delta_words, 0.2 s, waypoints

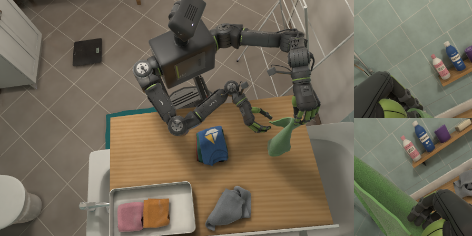R 275 1169 437, 92 29 -27, -28 0 -96, 32, tips 15 23 124, 21 70 125, 4 71 125, -12 71 121, -27 73 109. L 332 974 366, -1 87 -49, -16 48 86, 0, tips 14 -41 125, 22 -53 126, 4 -50 126, -13 -47 122, -28 -49 109. Base. Camera 2248, -10 92 38, 99 11 0

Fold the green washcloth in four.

R right 13 down 2 near 3 tipaway 0 close 1t500500500i500500500m500500500r500500500l500500500 L right 0t506459477i496526488m501512494r500500500l500500500 B500500500
